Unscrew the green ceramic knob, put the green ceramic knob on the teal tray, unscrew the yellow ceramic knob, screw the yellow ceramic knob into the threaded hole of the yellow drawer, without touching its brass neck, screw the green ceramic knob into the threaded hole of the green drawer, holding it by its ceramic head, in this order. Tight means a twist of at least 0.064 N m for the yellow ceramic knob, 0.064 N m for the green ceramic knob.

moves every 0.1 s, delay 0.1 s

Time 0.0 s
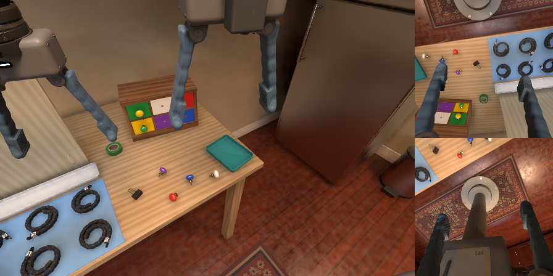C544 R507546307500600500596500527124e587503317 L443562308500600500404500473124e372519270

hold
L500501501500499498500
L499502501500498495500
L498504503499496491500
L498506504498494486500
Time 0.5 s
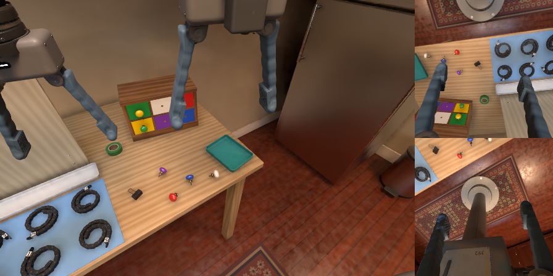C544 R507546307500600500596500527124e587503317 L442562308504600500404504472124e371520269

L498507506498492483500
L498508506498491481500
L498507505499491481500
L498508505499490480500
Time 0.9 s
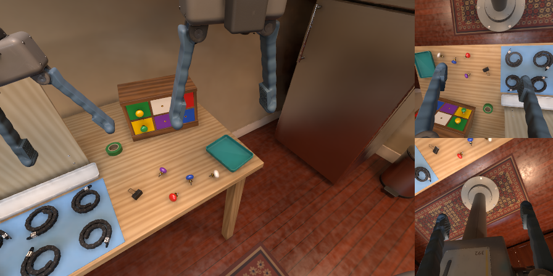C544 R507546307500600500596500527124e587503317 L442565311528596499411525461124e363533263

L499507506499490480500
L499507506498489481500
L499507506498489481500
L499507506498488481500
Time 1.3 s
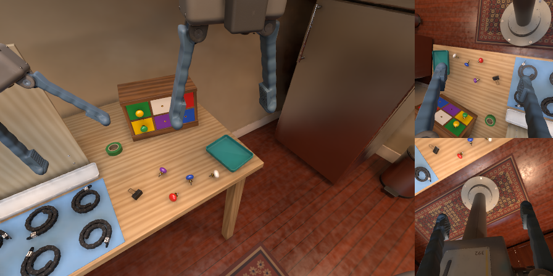C544 R507546307500600500596500527124e587503317 L441567312547588502424542451124e358542257

L499507507499488481500
L500506507499488482500
L501507507498488483500
L501507507498487483500
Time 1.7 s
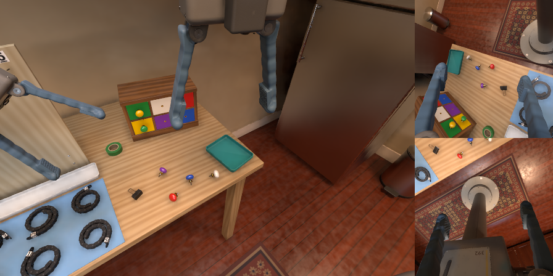C544 R507546307500600500596500527124e587503317 L441570315565575509443556440124e353551248

L501507508498486483500
L501507509498486483500
L502508510498486483500
L502509511497486484500
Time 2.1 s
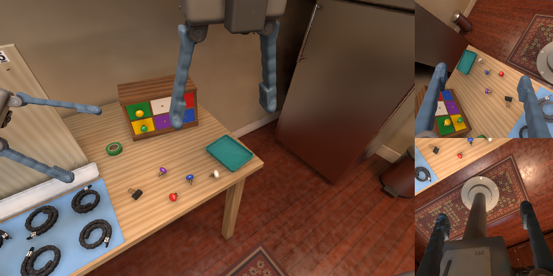C544 R507546307500600500596500527124e587503317 L442572318577561519467564430124e351557238

L502510512497486484500
L503510512497486484500
L504511513497485485500
L504512515497485485500
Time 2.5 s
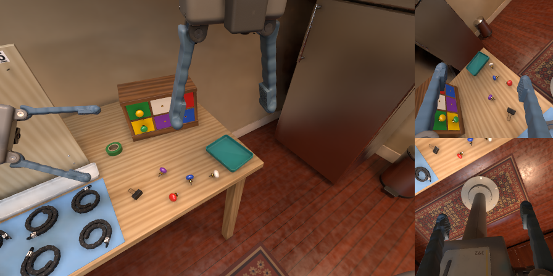C544 R507546307500600500596500527124e587503317 L443576322584545531493565424124e350561230

L504513517496485485500
L504514519496484485500
L504515521496484486500
L503516522496483486500
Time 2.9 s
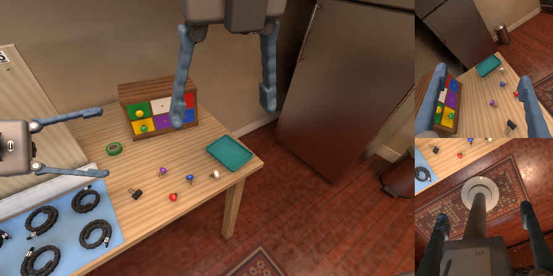C544 R507546307500600500596500527124e587503317 L444581329583532545520560422124e350564226

L502517524496483487500
L502518525495483487500
L501519527495483487500
L500520528495483488500
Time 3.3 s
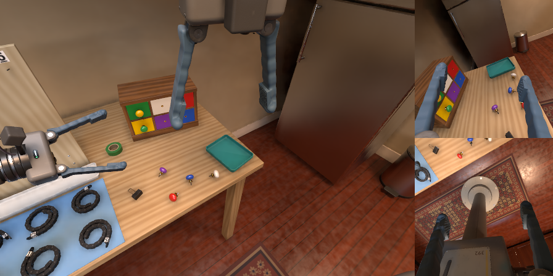C544 R507546307500600500596500527124e587503317 L445587337577521561545550426124e350568227

L500520528496483489500
L499519526496484490500e501481527
L497520526496484490500e503482530
L493524529495483491500e505492531
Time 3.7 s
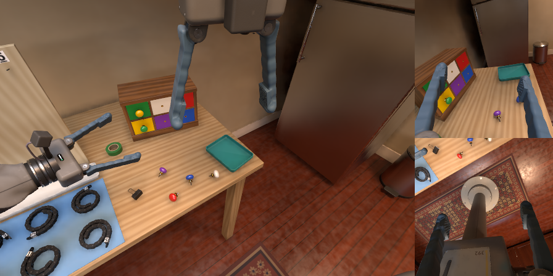C544 R507546307500600500596500527124e587503317 L446594347566515574565538434124e351567235

L493527531495482491500
L494528532495481492500
L494529531495481492500
L494530532496480492500
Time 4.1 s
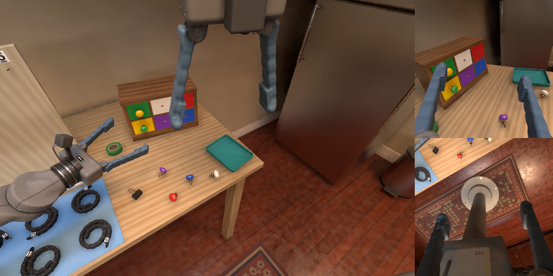C544 R507546307500600500596500527124e587502317 L444603358550513586582525449124e354567246

L494531531496480492500
L494531530496479492500
L494531529497479493500
L495530528498478493500
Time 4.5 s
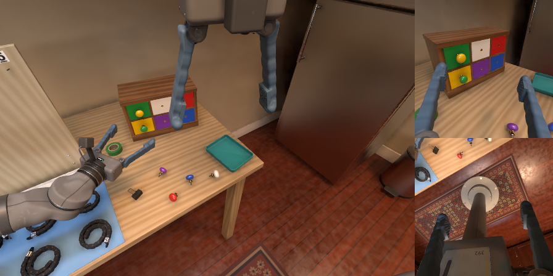C544 R507546307500600500596500527124e587502317 L441614370529513595594514470124e360576257

L496529526498478494500e532535529
L497527524499478494500e535536527
L498525522499478495500
L500523519500478495500
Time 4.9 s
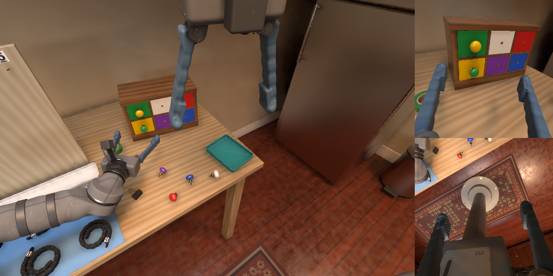C544 R507546307500600500596500527124e587502317 L440626380501514599600506499124e374591270

L502520516501478496500
L504518513502478497500
L505515510502479498500
L505511507502482498500
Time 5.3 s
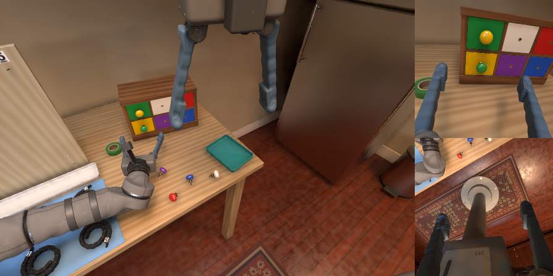C544 R507546307500600500596500527124e587503317 L440632385478513597598502522124e386602274

L503507504501487499500
hold
hold
hold
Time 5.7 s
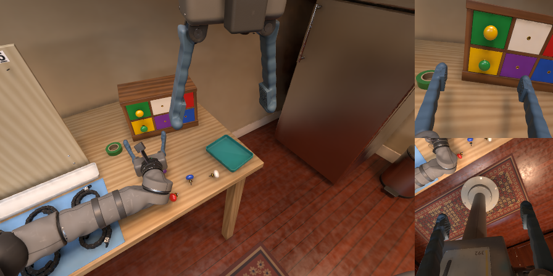C544 R507546307500600500596500527124e587503317 L442634386465512593594500535124e399610277

L499501504499500502460
L498503509498501506460
L496505516496501511460
L494507521494502515460
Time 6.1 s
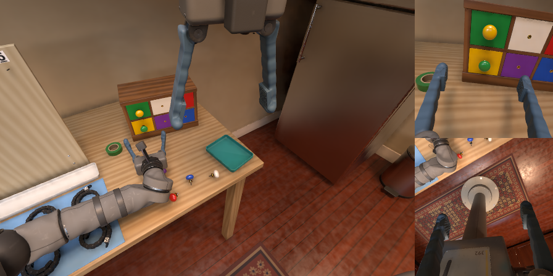C544 R507546307500600500596500527124e587503317 L441635388465512593594505535115e399610278

L494508522493502517460e505484517
L494507520493503518460
L494506518493503519471
L493506517492503518500
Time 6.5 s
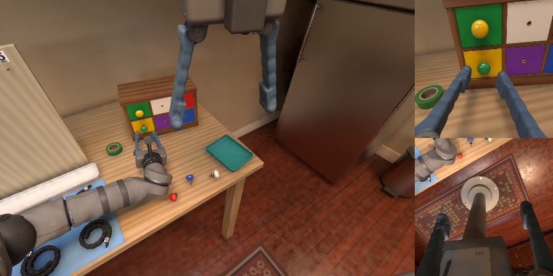C544 R507546307500600500596500527124e587503317 L439638396464512593591528531041e401605284

L494505516493502515500
L494502516495502512500
L494501516496501509500
L494500515497501507500
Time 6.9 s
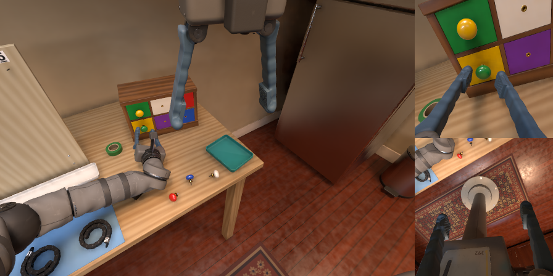C544 R507546307500600500596500527124e587503317 L436639403465512593584548526042e403600289

L496501512498501505500
L497500508
L498500504499500501500
L499500502499500501500
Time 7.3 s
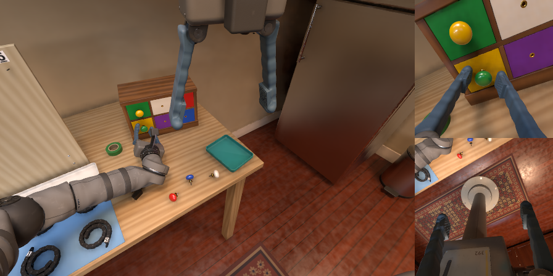C544 R507546307500600500596500527124e587503317 L435639406465512593582552525042e405599290

hold
L500500500500500500477
hold
hold
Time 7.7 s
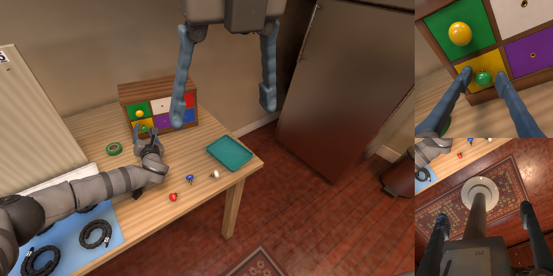C544 R507546307500600500596500527124e587503317 L435639406465512593582553524036e405598290

hold
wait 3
L500500500500500500490
hold
hold
